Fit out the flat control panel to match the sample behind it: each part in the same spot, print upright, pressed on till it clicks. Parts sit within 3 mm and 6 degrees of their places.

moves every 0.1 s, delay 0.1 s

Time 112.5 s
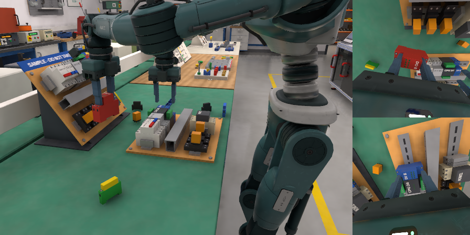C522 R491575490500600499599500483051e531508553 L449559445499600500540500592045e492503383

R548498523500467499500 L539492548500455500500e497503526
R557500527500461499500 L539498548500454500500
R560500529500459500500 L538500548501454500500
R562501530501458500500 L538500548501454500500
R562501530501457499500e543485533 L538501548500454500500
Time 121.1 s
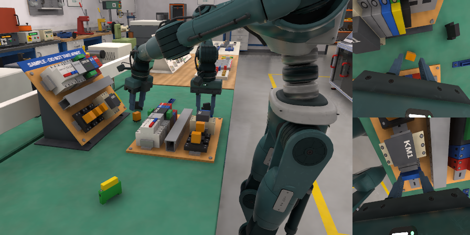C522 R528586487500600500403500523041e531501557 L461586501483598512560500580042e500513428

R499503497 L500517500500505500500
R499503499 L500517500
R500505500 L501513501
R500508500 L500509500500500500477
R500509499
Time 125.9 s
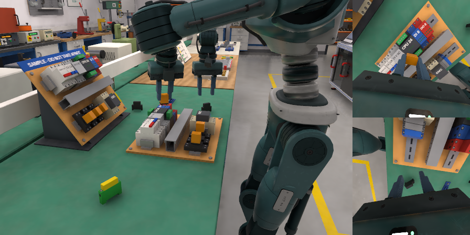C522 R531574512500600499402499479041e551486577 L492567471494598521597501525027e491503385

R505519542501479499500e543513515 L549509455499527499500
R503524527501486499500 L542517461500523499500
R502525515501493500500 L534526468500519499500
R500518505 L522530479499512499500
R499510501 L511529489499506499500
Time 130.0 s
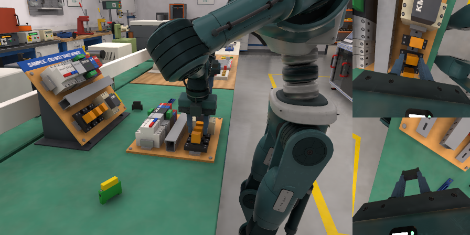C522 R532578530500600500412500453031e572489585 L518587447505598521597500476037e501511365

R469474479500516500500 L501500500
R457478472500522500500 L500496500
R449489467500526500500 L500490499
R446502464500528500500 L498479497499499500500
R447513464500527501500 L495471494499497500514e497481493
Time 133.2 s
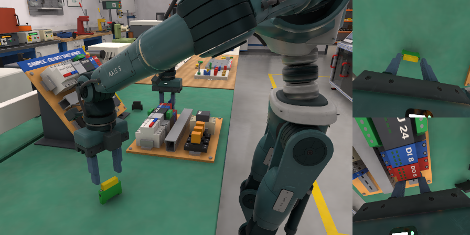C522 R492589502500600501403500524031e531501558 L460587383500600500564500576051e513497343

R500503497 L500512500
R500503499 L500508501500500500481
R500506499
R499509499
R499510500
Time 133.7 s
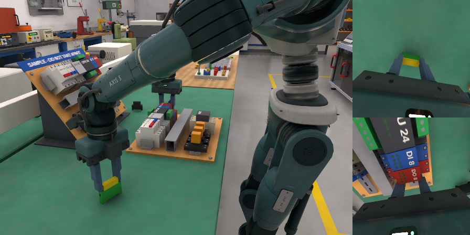C522 R492590501500600500403500523031e531502557 L460592383500600500564500576042e512500344

R499512500500500501500
R499511500 L499501500
R500510500
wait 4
L498501500
hold
L498501500
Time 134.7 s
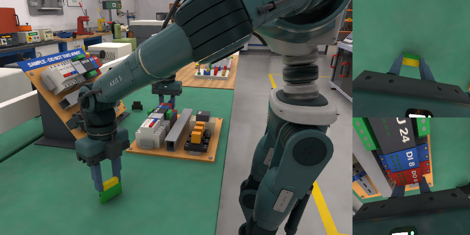C522 R492591501500600500403500523031e531503556 L460592383500600500564500577041e512500344

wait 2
R499506500 L499495500
R499502500 L499488500
R499500500 L499477500e503487494
R499499500 L500470500
L500470500
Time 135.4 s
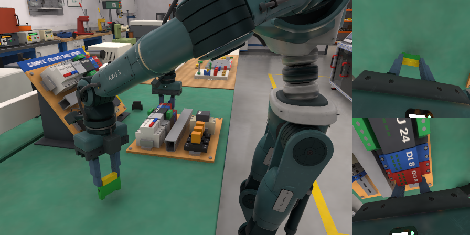C522 R492591501500600500403500523031e531503557 L460587383500600500564500577041e513497343

L500477500
L500488500500500500500
hold
hold
hold
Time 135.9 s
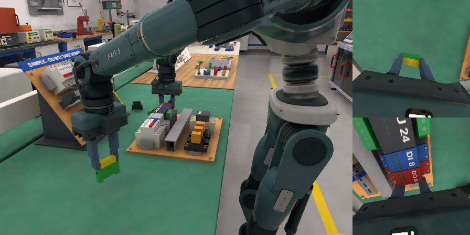C522 R492591501500600500403500523031e531502556 L460577383500600500564500577041e515493341

R499499500500500500514 L502496503500501500500
R499500500500500500510 L505490507500502500500
L511479517500505500500
R499499500 L518472528500508500500
R499496500 L525475540500511500500
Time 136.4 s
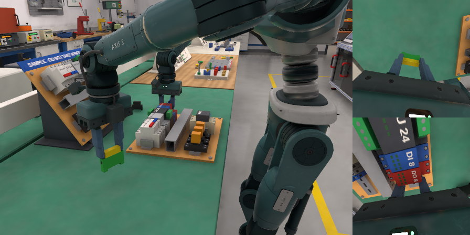C522 R491591501500600500403500523031e531502556 L463571388500600500568500573041e515492340

R501489499 L531485547500514499500
R501476500 L533493551500515499500e482499517
R500465500 L533498552500515500500
R497465502e500479506 L533500552500515500500
R494472506500499500500e501481506 L533501551500515500500
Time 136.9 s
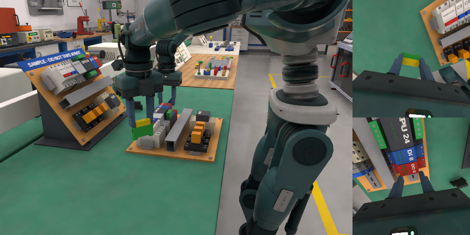C522 R491580501499600500403499523041e532498559 L479565414500600500585500553041e509491346

R485484517500498500500 L532501551500515500500
R474494528500497500500 L533501551500515500500
R464499538500495499500 L533500552500515499500
R457500544500494499500 L532500552500515499500e478508550
R454502547500494500500 L532500552500515500500e480505554
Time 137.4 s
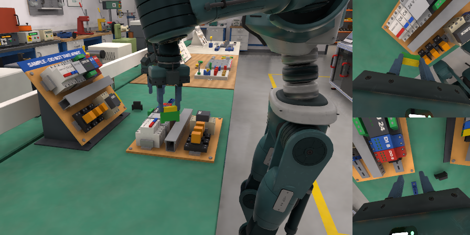C522 R478574515500600500401500517041e532493561 L497565442500600500596500528041e496496365

R455504546500495501500 L532500552500515500500
R461511541500495500500 L532500551500515500500
R468518533500496500500 L532500552501515500500
R480525521 L532501552501515500500
R489525510501499501500 L533503551500515500500
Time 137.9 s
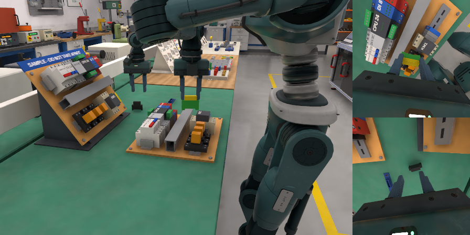C522 R458579536501600499400501509041e528498553 L514565470500600500600500501041e489499396

R496519503501499501500 L532509549500514500500e510506558
R498511501 L528518545501513500500
L521528535501510500500
L514536523501506500500
R500500499 L506536511501503500500
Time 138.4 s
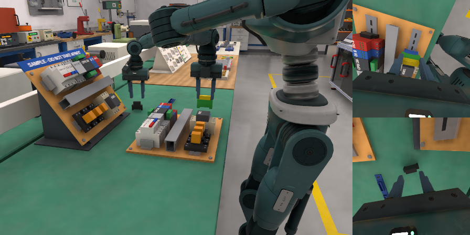C522 R456586537500600500400500508041e526504548 L529574492500600500598500478041e495505425

L501531504
L499521500
L500511500
hold
L500501500
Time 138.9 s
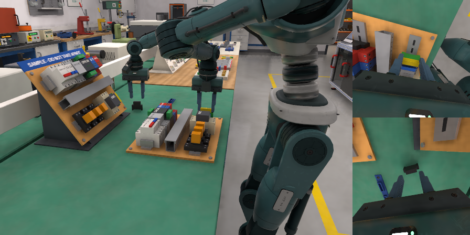C522 R456586537500600500400500508041e526504548 L530586494500600500597500477041e499512428

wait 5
L501499499
hold
hold
hold
R499506499500498500500 L499500498
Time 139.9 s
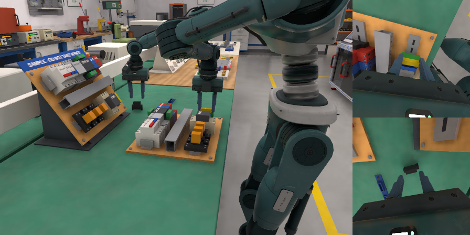C522 R456586537500600500400500508041e526504548 L530586494500600500597500477041e499512428

R499512499500496500500 L499501496
R499517499500496500500 L499501493
R499517500 L499501492
R499514499500499500500 L499502493
R500509500500499500481 L499502495500501499500
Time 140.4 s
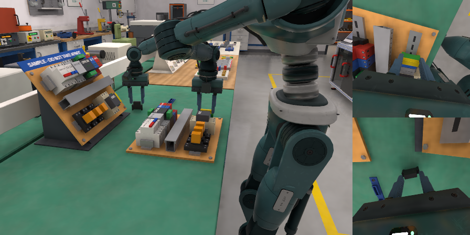C522 R456593537500600500400500504041e525508544 L530586491500600501597500477041e498512425

R500504500 L499502498
R501503500500500500500 L499502500
L500505500
L500508499
L500509499
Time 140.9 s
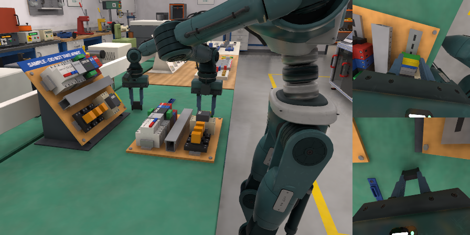C522 R456594537500600500400500503031e525509542 L529588490501600501597500476041e498513424

L499510499
L499510499499500500500
L500510499
hold
hold
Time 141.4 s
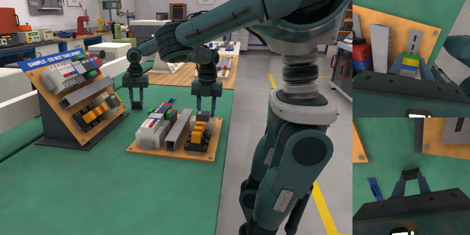C522 R456594537500600500400500503031e525509542 L529589491500600500597500476041e499514424

R501498500 L500505499
R501490500 L500502499
R500477501e500482514 L500500499
R499468500 L500499499
R500470499
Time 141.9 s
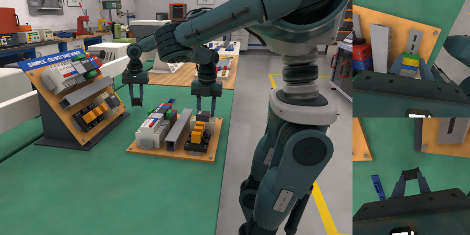C522 R456588537500600500400500503031e525505546 L529589491500600500597500476041e499514424

R501477500
R500487500
hold
hold
hold
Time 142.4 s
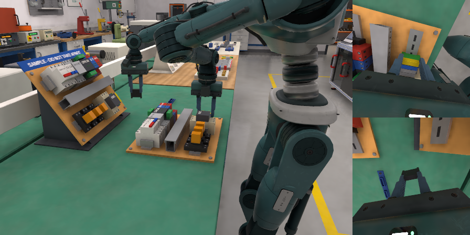C522 R456580537500600500400500503031e526499550 L529589490500600501597500476041e498514424

L500499499500500500514
R501500500 L500500499500500500510
R503496498
R507490496500501500500 L500500500
R517480490500502500500 L501496500
R530474483500502500500 L500489500e497491502
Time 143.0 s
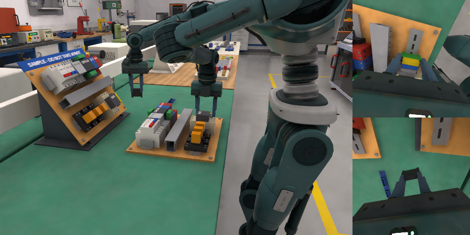C522 R457578536500600500400500504031e527498552 L529589490500600501597500476051e498514424

R542478476500503500500e520478530 L499475497
R550487472500504499500 L498461492500500500540
R554495469500504499500 L493451481500500500540
R554499469500504499500 L488447468499500500540
R554500469500505499500 L483448455499500500540
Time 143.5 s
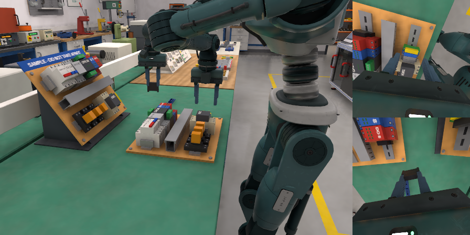C522 R479569524499600501400499509031e537489566 L528573486500600501597500476063e494505420

R554500468500505499500e509499508 L481454447499500500538
R554501468500504499500e504499503 L479469443
R554502468500504499500e501501501 L479484442
R554508469500504499500 L479494442
R552515470500504499500 L479499442
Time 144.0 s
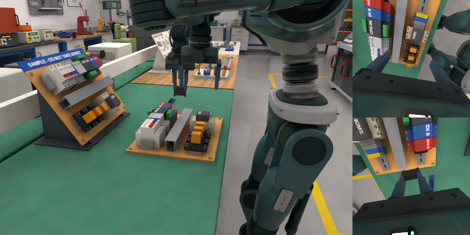C522 R507569507500600501402499517031e541489570 L518554459500600500597500476108e488492390

R545526474500504499500 L479501442
R536533479500503500500 L479501444e528490435
R524535487 L482500452500500500500e530491446
R512530493500501500500 L486500462e527494459
R504521498 L491501475
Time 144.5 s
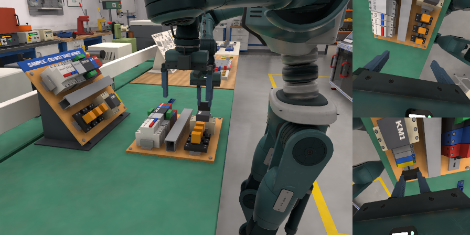C522 R529582495500600501403500523031e538501565 L507553430500600501597500476110e501488356

R501511500 L495500487
L498499496
R500501500
hold
hold
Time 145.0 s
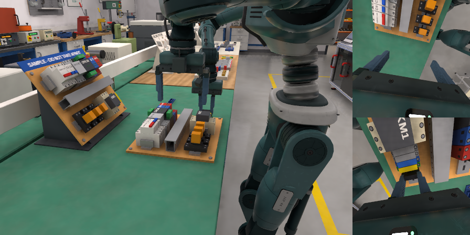C522 R530588494500600501403500523031e538505563 L504553423500600500597500476110e506487349

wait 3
R499500497
R499501495499500500500
R499502495
R499503496
R499503497
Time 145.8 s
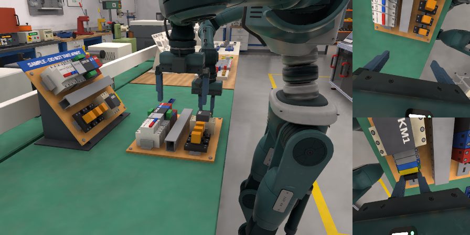C522 R530589492500600500403500523031e538506562 L504553423500600500597500476110e506487349

R499503499
R499505500
R500509500500500501500
R500510500
R499511500
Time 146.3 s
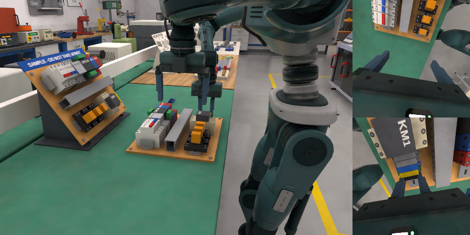C522 R530590492500600500403500523031e537507562 L504553423500600500597500476110e506487349

R499509500
R499510500
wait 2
R499506500
R500502500
R499500500e498497499
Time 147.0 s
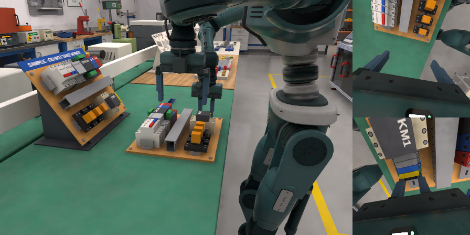C522 R530591492500600500403500523031e537508561 L504553423500600500597500476110e506487349

R499499500
hold
hold
R499499500500500500515
R499500500500500500510
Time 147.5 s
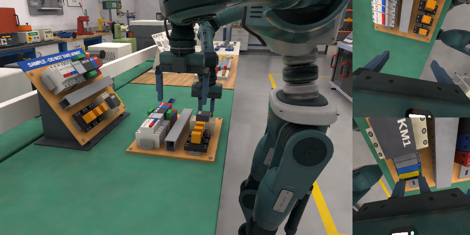C522 R530591492500600500403500523031e537507561 L504553423500600500597500476110e506487349

hold
R501500500
R501496500
R500490501
R499475504
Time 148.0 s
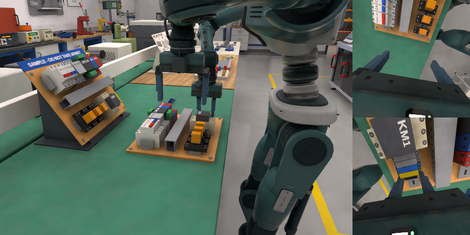C522 R529590492500600500403500523041e537507561 L504553423500600500597500476110e506487349

R499461510500500500540
R496451524500500500540
R493447537500500500540 L500500500
R492446544500500500540
R493451543500500499540e543464531
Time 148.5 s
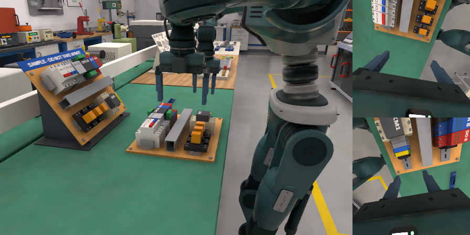C522 R527567504499600500403499523063e544493572 L504553423500600500597500476110e506487349

R495464531500500499540e532475520
R497479517500500500533e519486509
R499491507
hold
hold
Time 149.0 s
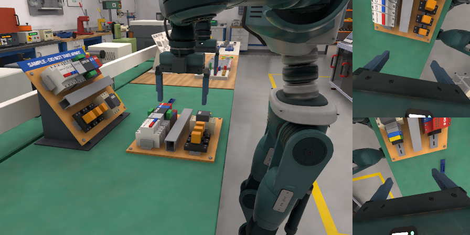C522 R525553515500600500403500523108e559481581 L504553423500600500597500476110e506487349

hold
hold
hold
hold
hold
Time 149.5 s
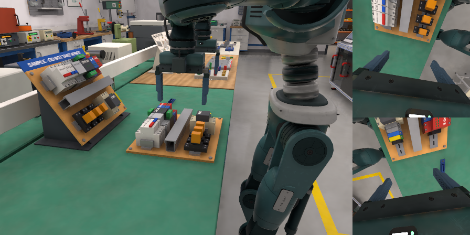C522 R525553515500600500403500523109e559481581 L504553423500600500597500476110e506487349

hold
hold
hold
hold
hold
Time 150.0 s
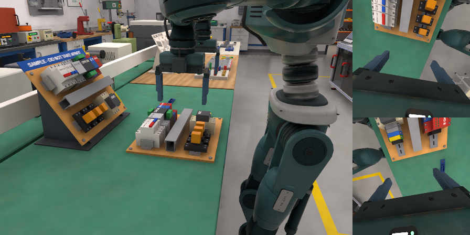C522 R525553515500600500403500523109e559481581 L504553423500600500597500476110e506487349

done
